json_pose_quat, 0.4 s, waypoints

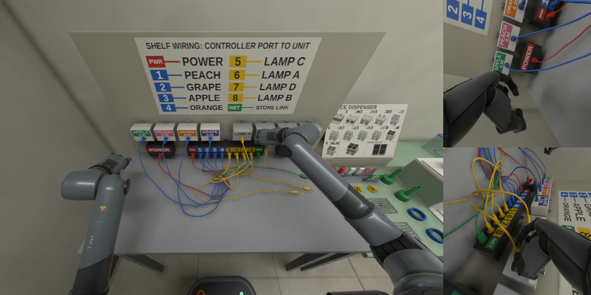R 645 -215 166, 74 -19 -64, 19 98 -8, 1, tips 16 34 108, 25 56 109, 6 46 63, -14 43 57. L 494 402 142, 29 52 -81, -95 25 -18, 16, tips 17 -24 108, 26 -68 109, 6 -44 75, -13 -40 66. Base. Camera 129 -2 622, 72 -2 -70, -3 -100 0
{"right": {"position": [0.645, -0.215, 0.166], "rotation": [0.418, 0.069, 0.903, -0.075], "gripper": 0.001, "thumb": [0.016, 0.034, 0.108], "index": [0.025, 0.056, 0.109], "middle": [0.006, 0.046, 0.063], "ring": [-0.014, 0.043, 0.057]}, "left": {"position": [0.494, 0.402, 0.142], "rotation": [0.290, -0.600, 0.737, 0.115], "gripper": 0.016, "thumb": [0.017, -0.024, 0.108], "index": [0.026, -0.068, 0.109], "middle": [0.006, -0.044, 0.075], "ring": [-0.013, -0.040, 0.066]}, "base": [0.000, 0.000, 0.000]}

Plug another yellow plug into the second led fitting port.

{"right": {"position": [0.640, -0.216, 0.166], "rotation": [0.420, 0.069, 0.902, -0.075], "gripper": 0.000, "thumb": [0.021, 0.055, 0.096], "index": [0.024, 0.037, 0.095]}, "left": {"position": [0.497, 0.402, 0.141], "rotation": [0.289, -0.600, 0.737, 0.116], "thumb": [0.017, -0.023, 0.108], "middle": [0.006, -0.044, 0.074], "ring": [-0.013, -0.041, 0.066]}, "base": [0.000, 0.000, 0.001]}
